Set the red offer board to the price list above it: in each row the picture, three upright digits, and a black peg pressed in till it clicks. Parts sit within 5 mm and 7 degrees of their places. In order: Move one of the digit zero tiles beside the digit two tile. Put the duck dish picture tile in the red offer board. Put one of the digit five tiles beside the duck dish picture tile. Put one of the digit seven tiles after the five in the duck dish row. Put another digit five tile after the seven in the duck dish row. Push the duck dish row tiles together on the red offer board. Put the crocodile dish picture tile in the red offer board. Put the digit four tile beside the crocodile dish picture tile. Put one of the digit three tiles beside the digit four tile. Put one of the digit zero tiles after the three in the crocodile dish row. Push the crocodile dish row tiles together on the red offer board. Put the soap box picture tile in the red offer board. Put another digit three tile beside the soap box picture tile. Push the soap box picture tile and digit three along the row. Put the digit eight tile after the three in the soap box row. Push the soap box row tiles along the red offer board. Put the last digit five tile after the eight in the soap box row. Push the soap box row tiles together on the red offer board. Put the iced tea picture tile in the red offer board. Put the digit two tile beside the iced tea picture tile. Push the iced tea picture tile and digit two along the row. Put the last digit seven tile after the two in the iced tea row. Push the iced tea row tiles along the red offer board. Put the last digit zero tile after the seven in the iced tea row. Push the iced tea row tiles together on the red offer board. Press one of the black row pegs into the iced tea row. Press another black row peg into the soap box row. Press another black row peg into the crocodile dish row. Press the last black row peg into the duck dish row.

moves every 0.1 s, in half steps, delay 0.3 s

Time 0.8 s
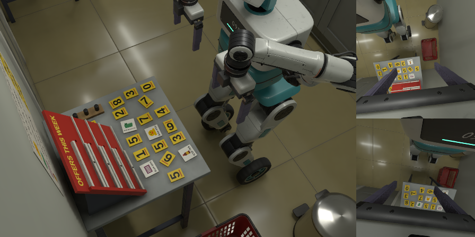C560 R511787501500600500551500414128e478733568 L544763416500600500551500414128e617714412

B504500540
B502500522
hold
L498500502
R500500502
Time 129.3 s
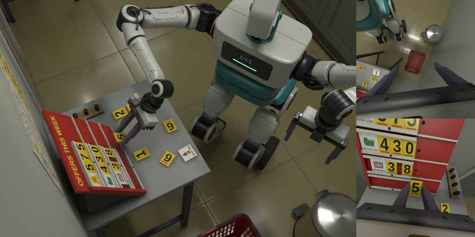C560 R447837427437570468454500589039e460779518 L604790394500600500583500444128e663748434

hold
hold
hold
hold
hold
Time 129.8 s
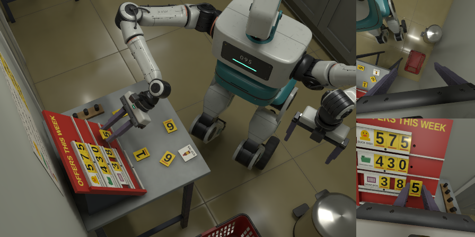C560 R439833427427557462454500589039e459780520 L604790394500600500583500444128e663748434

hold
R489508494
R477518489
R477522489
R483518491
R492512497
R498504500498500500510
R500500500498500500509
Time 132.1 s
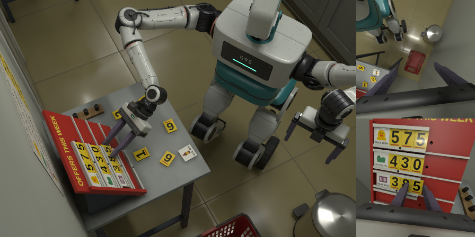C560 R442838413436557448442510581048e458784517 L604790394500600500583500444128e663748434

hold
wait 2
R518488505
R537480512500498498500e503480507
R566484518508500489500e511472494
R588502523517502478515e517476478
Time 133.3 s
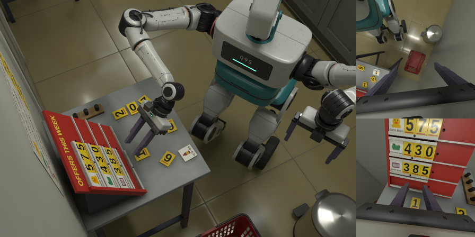C560 R465838417447574458445509583054e463779511 L604790394500600500583500444128e663748434

R615538517532498460500
R615538517530498460500
R609536516528498462500
R585528513523498469500
R560518507515498478500
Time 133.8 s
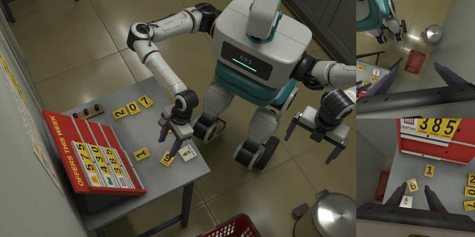C560 R500849422483598487448503585063e472783494 L604790394500600500583500444128e663748434

R530510504508498489500
R508504501503500496500
R500500500
hold
hold
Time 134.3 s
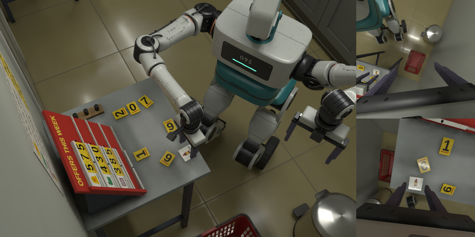C560 R514854424500600500447500585063e476788489 L604790394500600500583500444128e663748434

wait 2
R500514500
R500530500
R500540502
R502540502502500500500
R500534500
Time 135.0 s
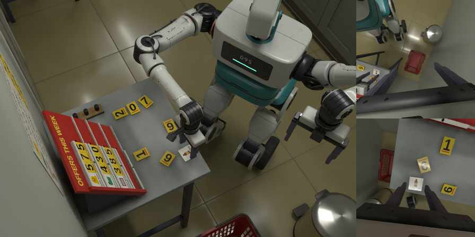C560 R514856424500600500447500585063e475788489 L604790394500600500583500444128e663748434

R500524500
R500514500
hold
hold
hold
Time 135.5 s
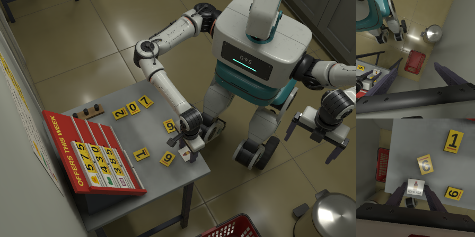C560 R514865424500600501447499585063e475793488 L604790394500600500583500444128e663748434

R500500500500500500460
R500500500500500500460
R500500498500500500460
R500500500500500500460
R500500500500500500490
R500500500500500500490
R500500500500500500490
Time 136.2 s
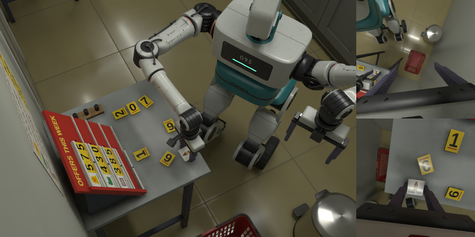C560 R514865424500600500447500585054e475793488 L604790394500600500583500444128e663748434

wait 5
R498480500
R492462501497500504500
R463454505492502515500e491460519
R428458509488502527500
R401468511483502536500
R389480514478504541500
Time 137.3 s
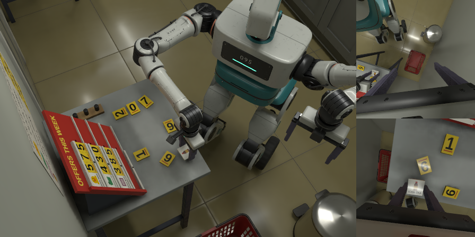C560 R513859424498600498447500585054e475791489 L604790394500600500583500444128e663748434

R385486513477504543500
R385488513477504543500
R385488513475504543500
R385486513475504543500e477494545
R387486513477504543500e480498541
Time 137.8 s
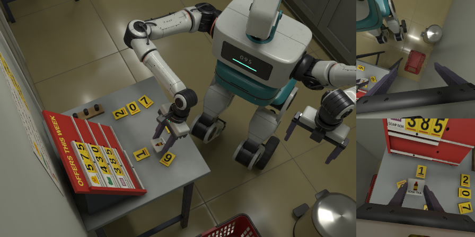C560 R481852428459589478451498587054e466781503 L604790394500600500583500444128e663748434

R393488512478504541500e480506537
R416490508481502532500e483510530
R443492506487500520500e489508521
R471496504494500511500
hold
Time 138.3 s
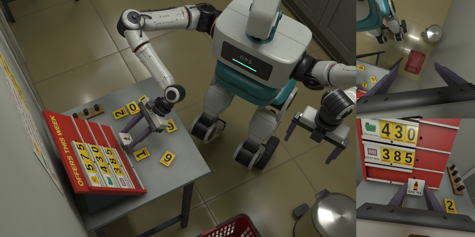C560 R452849431430562463454500589054e460782514 L604790394500600500583500444128e663748434

hold
hold
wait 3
R489508494
R479516489
R477522491
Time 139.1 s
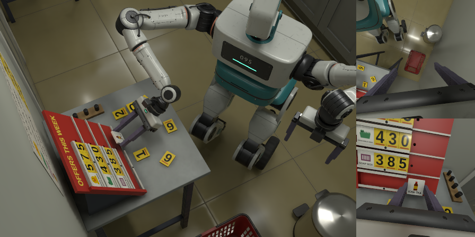C560 R449848431427557462454500589054e459782516 L604790394500600500583500444128e663748434

R483520491
R490512497
R498504500500500500510
R500500500500502500509
R500500500
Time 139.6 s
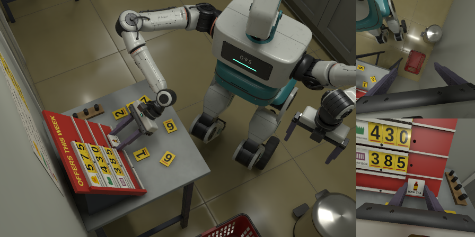C560 R444853429427557462454500589054e459785515 L604790394500600500583500444128e663748434

hold
R502500498
R511500483
R519500466
R527500452
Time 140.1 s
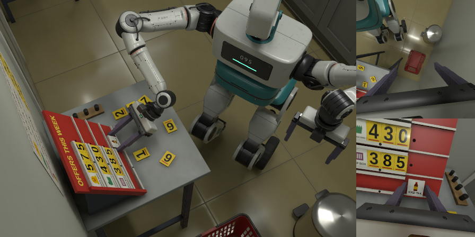C560 R444853429427557463454500589063e459785515 L604790394500600500583500444128e663748434

R531500442
R528500446e527500454
R522500459e523496465
R511498477
hold
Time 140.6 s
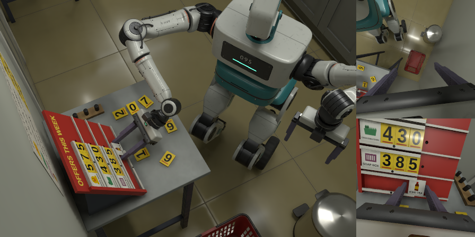C560 R449853419427557463455500589063e464787504 L604790394500600500583500444128e663747434

hold
R500500500
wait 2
R511490506
R524480518500500498500
R526476540506500489500
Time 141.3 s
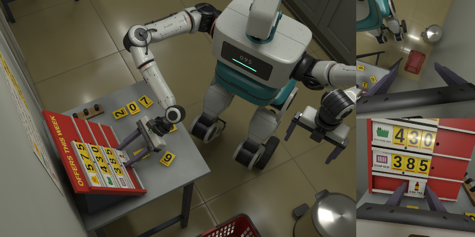C560 R452853414427557463454500589063e467786499 L604790394500600500583500444128e663748434

R521482564511500477485
R502494579517500466500
R483506588522500459500
R476512591525498455500
R476512591525498453500
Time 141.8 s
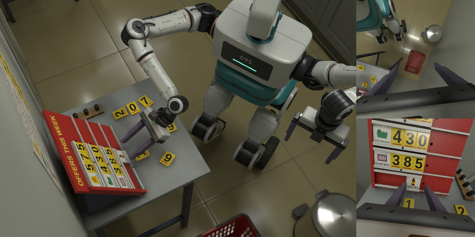C560 R457849422432565465454500589063e464783506 L604790394500600500583500444128e663748434

R476512591523500455500e479510584
R476512591523500455500e485514573
R476512591525500455500e489518557
R479514586525500457500e493518544
R484510566517500466500e496514528
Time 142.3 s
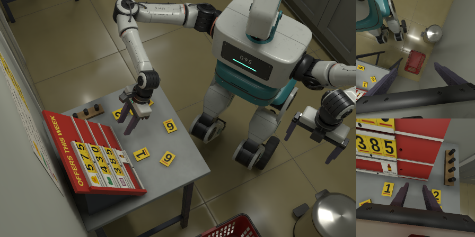C560 R451851449469594483453500588048e454785535 L604790394500600500583500444128e663748434

R489506547511500477500
R494502525508500489500
hold
hold
hold
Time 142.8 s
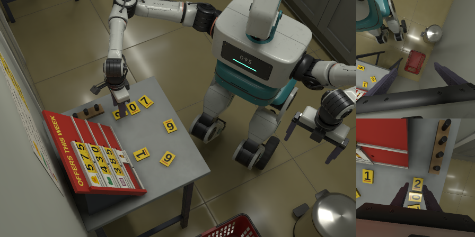C560 R447854467500600498453501588048e453788543 L604790394500600500583500444128e663748434

hold
hold
hold
R498514500
R498530500
R500540502
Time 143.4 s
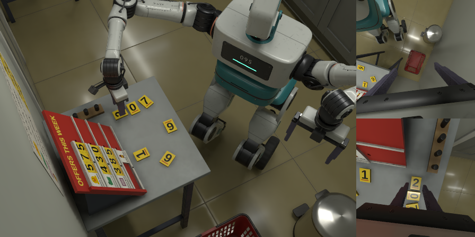C560 R447854468500600500453500588048e453788543 L604790394500600500583500444128e663748434

R500540502
R500536502
R500526500
R500512500
hold
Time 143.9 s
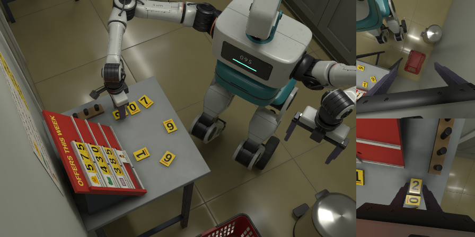C560 R446863468500600500453500588048e452791543 L604790394500600500583500444128e663748434

R500500500500500500460
R500500500500500500460
R500500500500500500460
hold
R500500498500500500460
R500500498500500500490
R500500500500500500490
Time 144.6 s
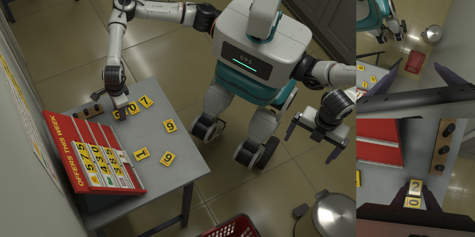C560 R446865468500600500453500588039e452792543 L604790394500600500583500444128e663748434

R500500500500500500490
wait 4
R500480500
R499460494497500506500
R500452470489500521500
R504456446483500536500
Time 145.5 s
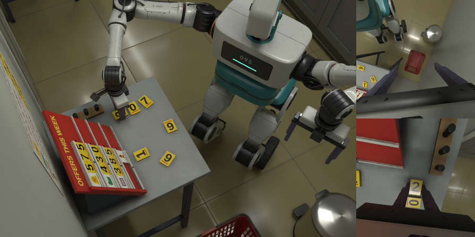C560 R446864468500600500453500588039e452792542 L604790394500600500583500444128e663748434

R504466432477500547500e508470477
R503478428474500549500e507476469
R503484428474500549500
R505488428473502548500
R505488426473500548500
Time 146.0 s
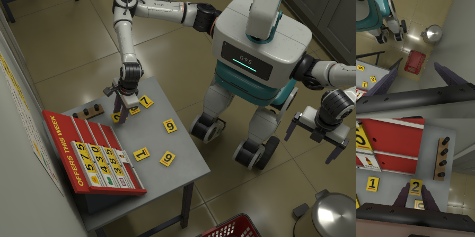C560 R447853455471595486453499588039e453786540 L604790394500600500583500444128e663748434

R503484428474500549500
R503486440478500541500
R503490456481500530500
R502494476489500517500
hold
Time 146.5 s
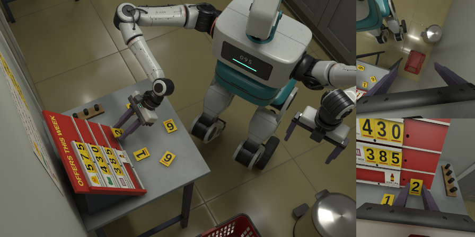C560 R448850436434567466454499589039e456784523 L604790394500600500583500444128e663748434

hold
hold
hold
hold
hold
R491508495
